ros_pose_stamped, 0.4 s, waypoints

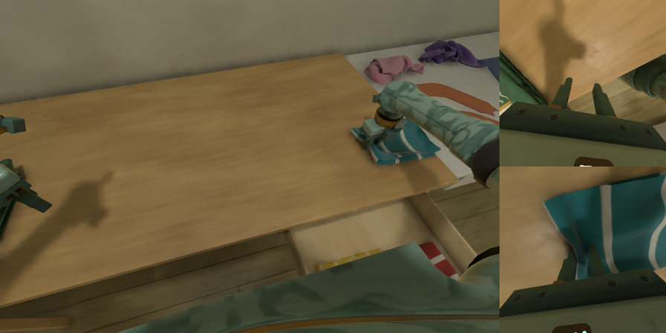R 478 -544 814, 0 -11 -99, -1 -99 11, 23. L 418 351 992, 0 1 -100, -71 -71 0, 39. Base. Head -15 56. Camera 123 -18 1395, 54 -15 -83, -26 -97 0
right_pose: {position: {x: 0.4779, y: -0.5444, z: 0.8144}, orientation: {x: 0.998, y: -0.006, z: 0.000, w: 0.057}}
right_gripper: {position: 0.0229}
left_pose: {position: {x: 0.4181, y: 0.3515, z: 0.9922}, orientation: {x: -0.923, y: 0.384, z: 0.001, w: 0.003}}
left_gripper: {position: 0.0391}
base: {forward: 0.0000, left: 0.0000, turn_left: 0.000}
head: {pan: -0.262, tilt: 0.978}

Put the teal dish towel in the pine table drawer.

right_pose: {position: {x: 0.4778, y: -0.5539, z: 0.8117}, orientation: {x: 0.998, y: -0.006, z: -0.001, w: 0.067}}
right_gripper: {position: 0.0088}
left_pose: {position: {x: 0.4185, y: 0.3509, z: 0.9922}, orientation: {x: -0.923, y: 0.384, z: 0.001, w: 0.003}}
base: {forward: 0.0002, left: 0.0000, turn_left: 0.000}
